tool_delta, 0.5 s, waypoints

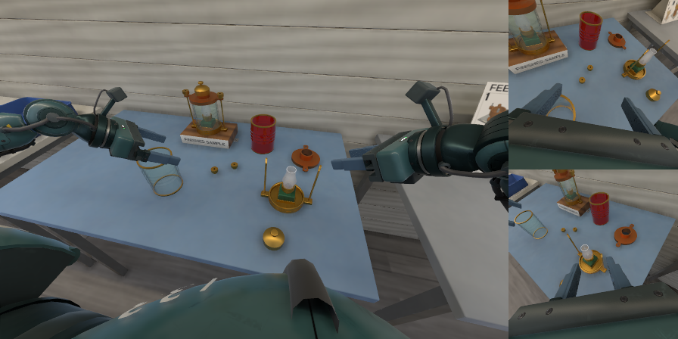R 193 249 289, -41 65 64, 83 -2 56, 48. L -231 299 388, 62 65 44, 59 -1 -81, 109. Base. Head 13 44. Camera 489, 0 70 72, 100 0 0

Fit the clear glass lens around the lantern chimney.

R490531454506499497500 L454426471521500481501 B500500500
